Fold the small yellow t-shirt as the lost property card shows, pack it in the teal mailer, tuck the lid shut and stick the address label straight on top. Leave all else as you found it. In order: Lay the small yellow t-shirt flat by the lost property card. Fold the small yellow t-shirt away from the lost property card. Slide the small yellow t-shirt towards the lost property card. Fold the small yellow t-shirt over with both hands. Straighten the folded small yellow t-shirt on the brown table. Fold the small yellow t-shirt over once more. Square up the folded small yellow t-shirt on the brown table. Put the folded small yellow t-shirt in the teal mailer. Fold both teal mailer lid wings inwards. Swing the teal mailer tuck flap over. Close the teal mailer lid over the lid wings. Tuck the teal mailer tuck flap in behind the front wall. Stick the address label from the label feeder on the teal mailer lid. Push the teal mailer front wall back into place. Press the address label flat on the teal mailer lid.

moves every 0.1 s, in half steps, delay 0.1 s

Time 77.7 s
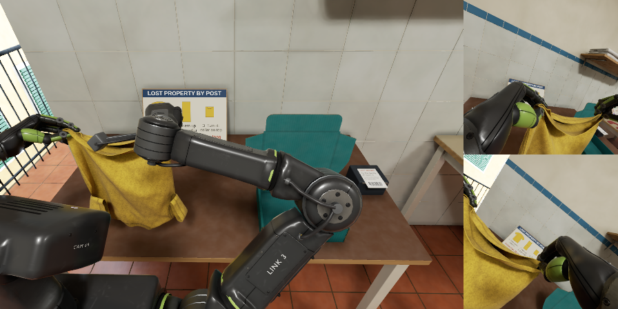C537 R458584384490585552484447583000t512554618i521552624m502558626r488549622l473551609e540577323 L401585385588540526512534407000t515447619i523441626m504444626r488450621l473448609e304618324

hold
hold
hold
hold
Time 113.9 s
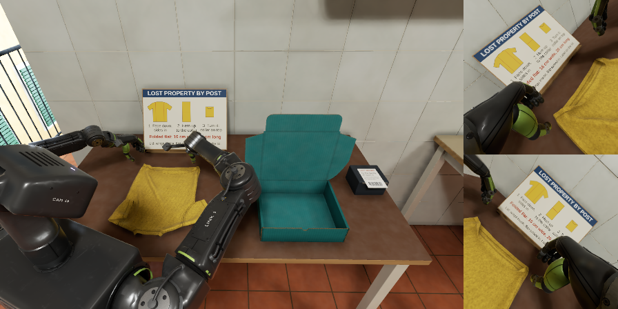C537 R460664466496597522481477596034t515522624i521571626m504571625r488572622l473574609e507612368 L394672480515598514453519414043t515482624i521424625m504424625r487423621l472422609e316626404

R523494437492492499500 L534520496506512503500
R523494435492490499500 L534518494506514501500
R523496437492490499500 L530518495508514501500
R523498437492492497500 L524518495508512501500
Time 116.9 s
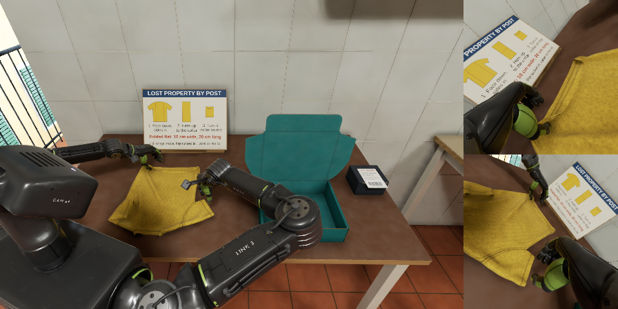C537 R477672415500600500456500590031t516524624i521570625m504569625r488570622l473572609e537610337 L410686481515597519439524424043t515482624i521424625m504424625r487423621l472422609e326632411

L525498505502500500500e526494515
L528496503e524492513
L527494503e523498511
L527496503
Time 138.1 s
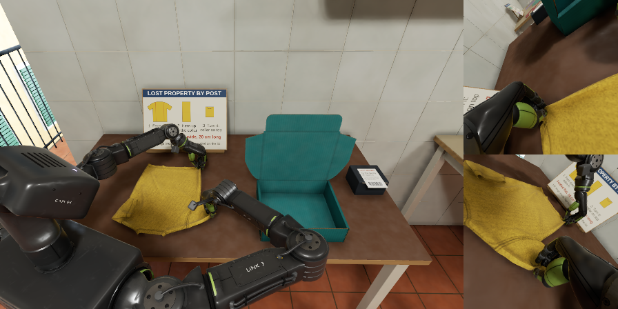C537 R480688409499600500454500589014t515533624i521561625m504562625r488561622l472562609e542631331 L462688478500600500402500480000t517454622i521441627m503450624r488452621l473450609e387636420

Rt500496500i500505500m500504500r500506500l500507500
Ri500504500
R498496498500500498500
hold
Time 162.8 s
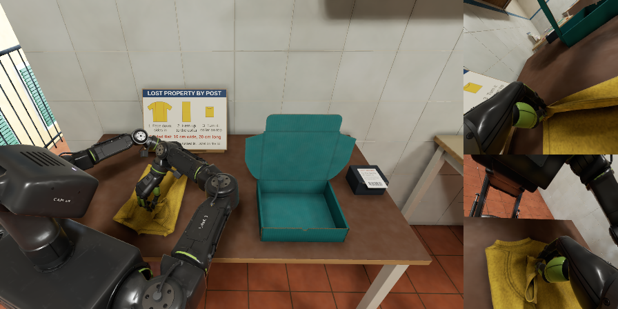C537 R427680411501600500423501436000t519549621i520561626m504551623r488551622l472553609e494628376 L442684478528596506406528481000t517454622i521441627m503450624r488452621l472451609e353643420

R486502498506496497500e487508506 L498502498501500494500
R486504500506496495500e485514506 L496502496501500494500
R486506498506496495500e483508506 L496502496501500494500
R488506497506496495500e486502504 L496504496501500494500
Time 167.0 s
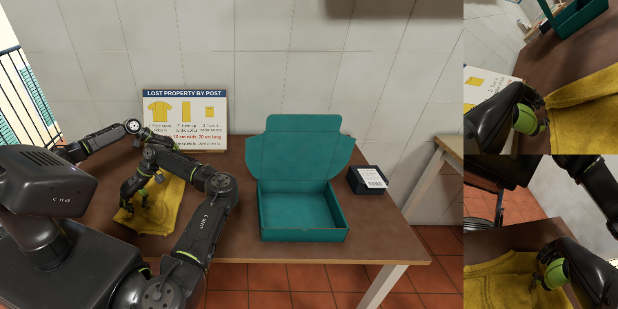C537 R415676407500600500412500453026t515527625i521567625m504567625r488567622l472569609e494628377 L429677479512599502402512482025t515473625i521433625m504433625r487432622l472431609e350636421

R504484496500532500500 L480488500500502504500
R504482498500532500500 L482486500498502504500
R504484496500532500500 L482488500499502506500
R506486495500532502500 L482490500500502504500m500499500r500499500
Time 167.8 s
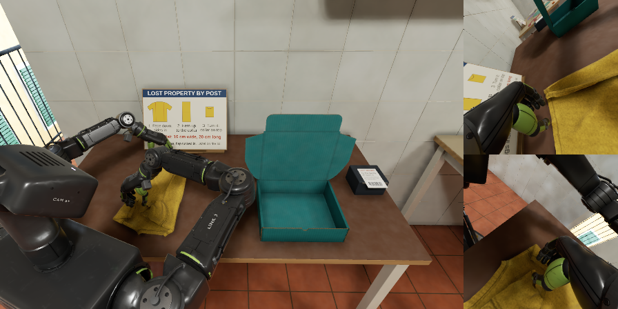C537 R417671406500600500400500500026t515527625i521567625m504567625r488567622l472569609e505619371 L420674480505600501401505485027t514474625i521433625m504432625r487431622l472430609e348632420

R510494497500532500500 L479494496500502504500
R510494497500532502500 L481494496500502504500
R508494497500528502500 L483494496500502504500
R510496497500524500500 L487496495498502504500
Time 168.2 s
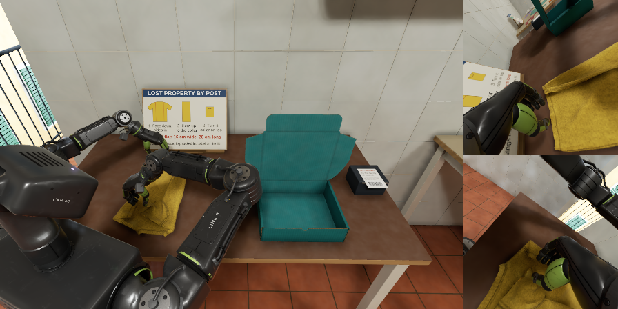C537 R418670406499600500403499523026t515527625i521567625m504567625r488567622l472569609e508612368 L416673480502600501401502487027t514474625i521432625m504432625r487431622l472430609e346631420

R508496497500520500500 L490496497
R506498497500514500500e497478494 L494498497500500502500
R504498498
R502498498500502500500 L500498498500500502500
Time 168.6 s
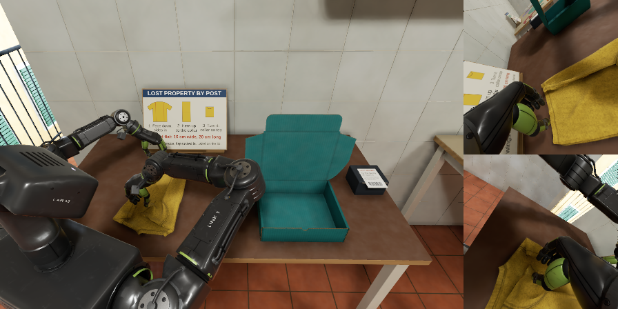C537 R420670406499600500406499535026t515527625i521567625m504567625r488567622l472569609e509607366 L414673480501600500401501487027t514474625i521432625m504432625r487431622l472430609e345631420

L500498498
hold
hold
R494498497500506500500 L496496496
R488498497500514500500t500499500m500501500r500501500l500501500 L492496499
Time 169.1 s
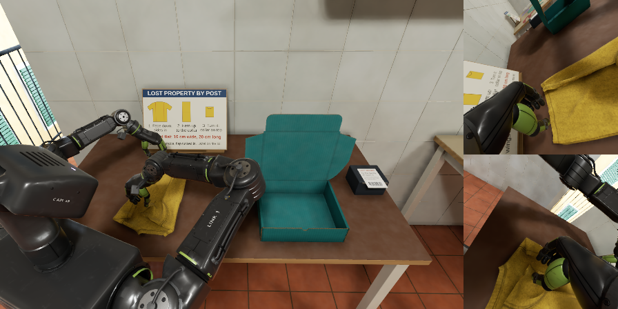C537 R420670406500600500407500536026t515527625i521567625m504567625r488567622l472569609e509606365 L413673480500600500401500487027t514474625i521432625m504432625r487431622l472430609e345631420

R480498498500520498500 L490498499
R478500500500524498500 L488500499500502500500
R476502501500528500500 L486500500
R476504501500530500500i500501500 L486502500
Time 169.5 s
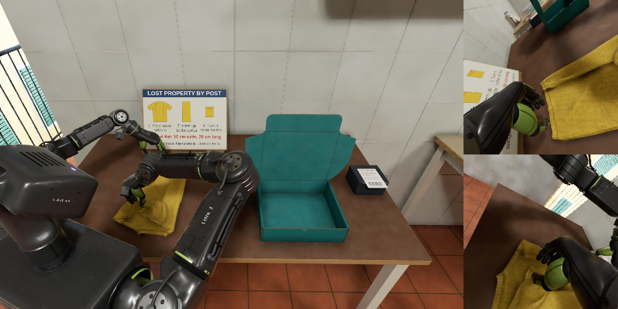C537 R416670407501600500412501548027t515526625i521567625m504568626r488568622l472570609e504600366 L411674480500600500401500488027t514474625i521432625m504432625r487431622l472430609e344631419

R476506499500532498500e446452500 L486504500500502500500
R476506499498532498500t500499500r500501500l500501500e442456500 L486504500
R478508498498532500500e448470502 L486504500
R480510500500532500500m500501500e461492508 L488506497
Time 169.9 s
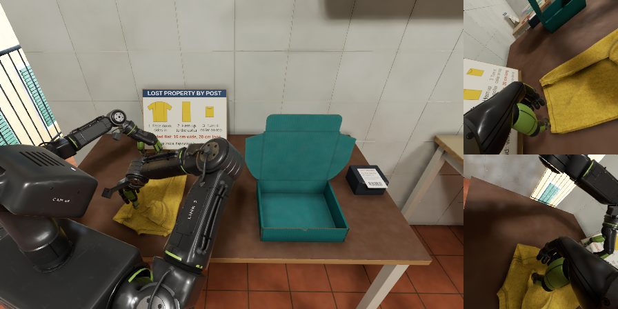C537 R411671407501600499424502565027t515526625i521568625m504568626r488568622l472570609e493591366 L408675480500600500401500489027t514474625i521432625m504432625r487431622l472430609e343632419

R480510500500532500500e472514517 L490510499500502500500
R480510500500532500500i500501500e476526521 L492510499
R482514500500532498500e476530523 L492510499
R484516500500532498500e476532523 L492510497
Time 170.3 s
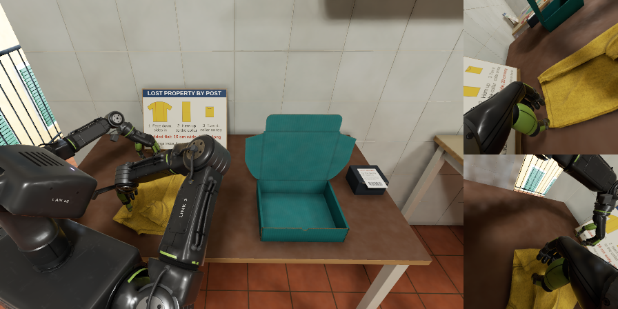C537 R406674408501600498444502583029t515525625i521568625m504569626r488569622l472571609e486592369 L405677481500600500400500490027t514474625i521432625m504432625r487431622l472430609e342633418

R484516500498532500500e477538525 L492512497502502500500
R486520500498530500500e477544525 L492516497
R488526499500526500500e480548522 L494520499
R492532499500520500500e482550520 L496524498
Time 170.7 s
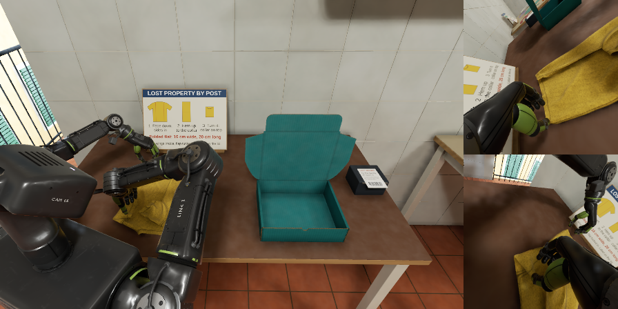C537 R403678408501600497465504593029t515525625i521569625m504569626r488569622l472571609e482600374 L403680481500600500400500491027t514474625i521432625m504432625r487431622l472430609e340634418

R494530499500514500500e486548518 L498522498
R496522498502510500500e491538513 L498516498
R498512498502506500500 L500508498
L502500498500500500500
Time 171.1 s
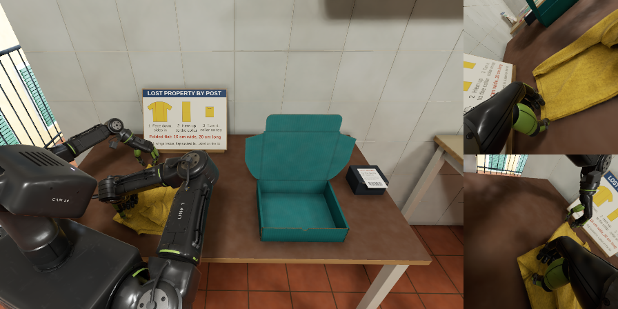C537 R401684408501600497476503597029t515525625i521569625m504569626r488569622l472571609e479609377 L402685481500600500400500491027t514474625i521432625m504432625r487431622l472430609e340637418

hold
hold
hold
R502502498 L500500496
R502506498e502518504 L499504494
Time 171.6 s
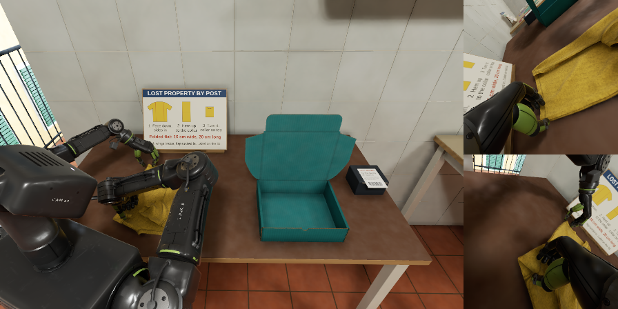C537 R401685408501600497477503597029t515525625i521569625m504569626r488569622l472571609e479610377 L402686481500600500400500491027t514474625i521432625m504432625r487431622l472430609e340637418

R502508496e505528506 L499506494
R502508498498500500500e505530506 L502508496
R502508498e507530505 L502506496
R502508498e502524504 L501506494
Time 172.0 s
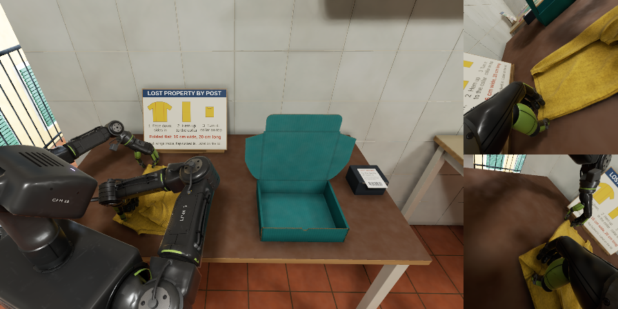C537 R401687408501600496477504597029t515525625i521569625m504569626r488569622l472571609e480614378 L402688480500600500400500491027t514474625i521432625m504432625r487431622l472430609e340638417

Re500514502
hold
hold
hold
hold
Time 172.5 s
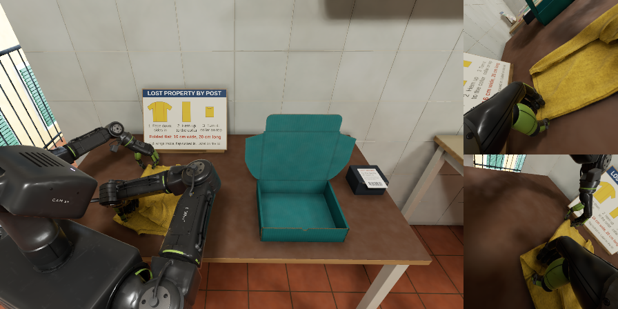C537 R401688408501600496477504597029t515525625i521569625m504569625r488569622l472571609e480618379 L402689480500600500400500491027t514474625i521432625m504432625r487431622l472430609e339638417

L502500498
Rm500501500 L502502498
L502502498
L500502498
L500502498
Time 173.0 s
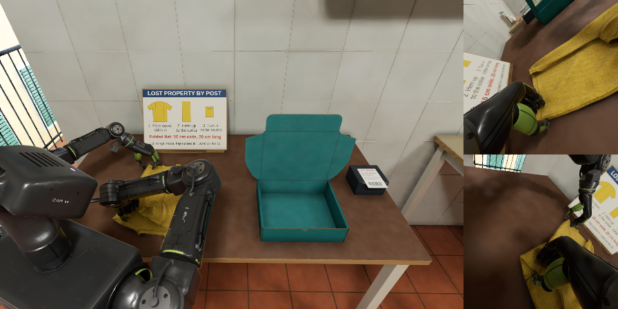C537 R401688408501600496477504597029t515525625i521569625m504569625r488569622l472571609e480618379 L402689480500600500400500491027t514474625i521432625m504432625r487431622l472430609e340639417

L500502498t501499500r500503500l500503500
L502504498t501491498i500504499m500502499r500506500l500505500
Lt502482495i500508498m500504499
Ri500499501 Lt502477492i500511497m500506498
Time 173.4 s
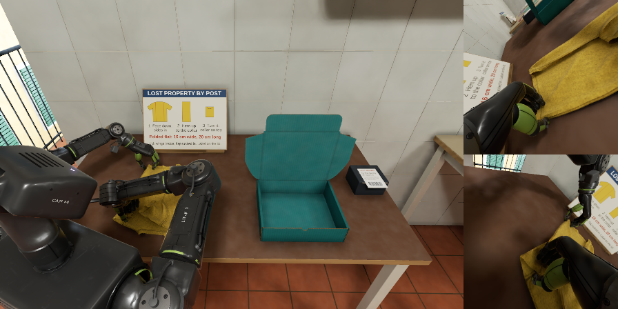C537 R401688408501600496477504597029t515525625i521569625m504570625r488569622l472571609e480618379 L403690480501600500400501491021t515469624i521433625m504433624r487435622l472433609e340639417

Lt502479492i499511497m500506499l500502500
L500502496t503477488i499514495m500508497r500502500
L500502496t502484492i499512496m500506498l500502500
Lt502488495i500511497m500504499r500503500l501503500
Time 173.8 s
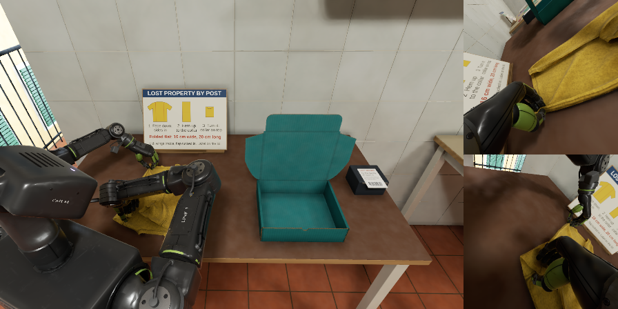C537 R401688408501600496477504597029t515525625i521569626m504569625r488569622l472571609e480618379 L402690480500600500400500491000t516453619i520439623m504440623r487438622l472436609e340639417

Ri500500499 Lt501494498i500508498m500502500
L500504498t501498500i500506499m500501501r500503500l500503500
Lt500500501
Li500505499l500502500
Rm500499500 Lt501496499i500506499m500502500r500501500
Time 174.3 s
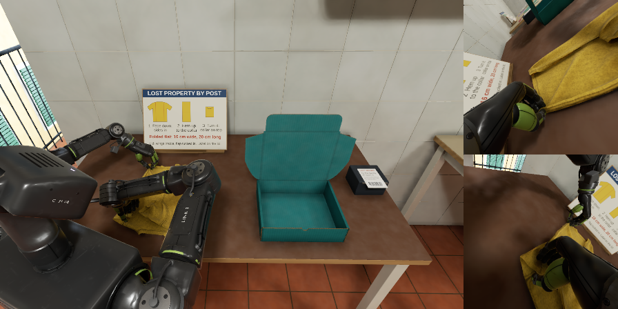C537 R401688408501600496477504597029t515525625i521569625m504570625r488569622l472571609e480618379 L402690480501600500400501491000t516455620i521440624m504441624r487442622l472439609e340639417

L500502498t502485493i500511497m500505499r500501500l500501500
Lt503477488i499516494m500507498r500502500l500501500
Ri500501500 L500504496t504471482i499520491m501509496l500502500
Lt505469481i499521491m501509496r500502500
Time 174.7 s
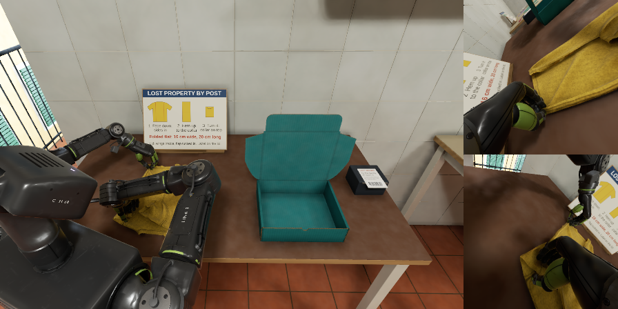C537 R401688408501600496477504597029t515525625i521569625m504569625r488569622l472571609e480618379 L403690480501600500400501491000t516455621i521441624m504443624r487443622l472441609e340639417

Li499522490r500502500l500502500
Rm500501500 Lt504469480m500509496l500502500
L500504496t504470481i496522490r500502500
Li498523490
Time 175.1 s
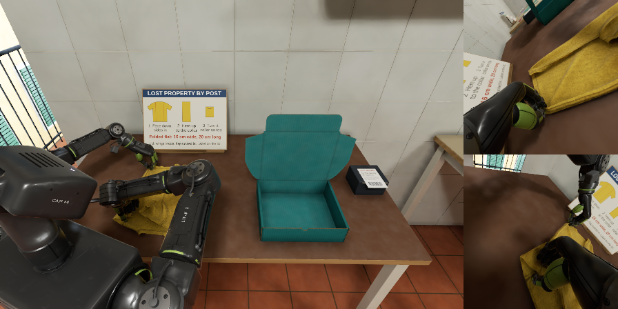C537 R401688408501600496477504597029t515525625i521569625m504569625r488569622l472571609e480618379 L402690480501600500400501491000t516452620i522441625m504446623r487445622l472443609e340639417

Lm501508497l500501500
Lt506471481i500525489r500501500l500501500
L500504498t505471481i498526489m501509496r500501500l500502500
Ri500499500 L500504496498500502500
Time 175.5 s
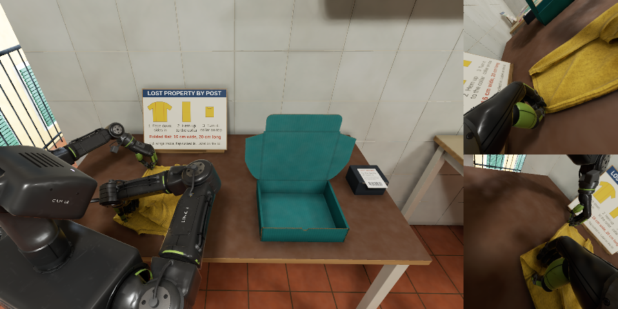C537 R401688408501600496477504597029t515525625i521570625m504569625r488569622l472571609e480618379 L402690480501600500400501491000t517450620i522440625m504446623r487447622l472445609e340639417

Lm500509496r500501500
Lt504470480i496526488r500501500
hold
Lr500501500l500501500
Rt501506499i500498500m500499500r500495500l500495500
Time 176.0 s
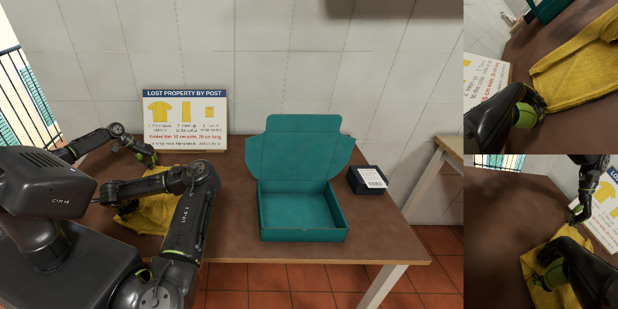C537 R401688408501600496477504597029t515525625i521569625m504569625r488569622l472571609e480618379 L402690480501600500400501491000t517450620i523440626m504448624r487448622l472446609e340639417

Rt502516496i500493498m500496499e502512502
R500498502t503529490i499486496m500492498e504526504
R500500502500502502500t505538481i499479492m500488496r500497500l500497500e504524502
R500500502t504530483i499482493m500489496r500497500e502520502
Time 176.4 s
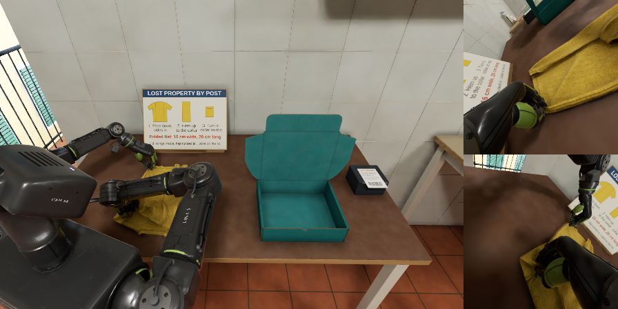C537 R401688409501600496477504597002t517545619i520560623m504564624r488565622l472566609e481620379 L402690480501600500400500491000t517450620i523440626m504448624r487449622l472447609e340639417

R500498500t503523487i500483494r500497500l500497500e502520502 Li496527488
R500496502i500481493m500494498r500497500l500497500e502520502
R500500502t504521487i500479492r500497500l501496500e500524502
R498498502502500500500t504521487i498479492m501493498r500496500l501496500e500520500 Lm501508496e500504498
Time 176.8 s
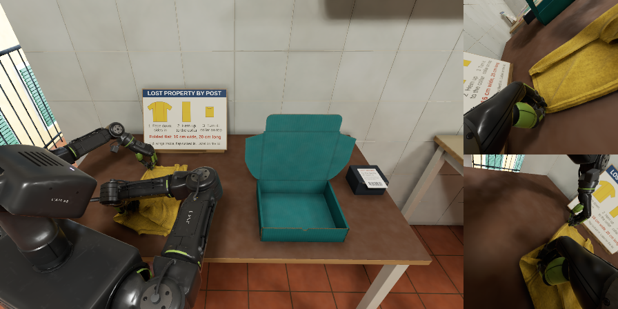C537 R401688409500600496478504597000t516551617i522561624m504558622r488561622l472563609e482624379 L402690480501600500400501491000t517450620i523440626m504448624r487449622l472447609e340639417

Rt504522487i497479492m501492498e498516500
R500500500r500497500l500498500e502522502 Lt504469480
Rt505522486i498478491m501491497r500498500l500498500e502518502
R502500502t505523485i498477490m501490496r500497500l500497500 Lm500509495
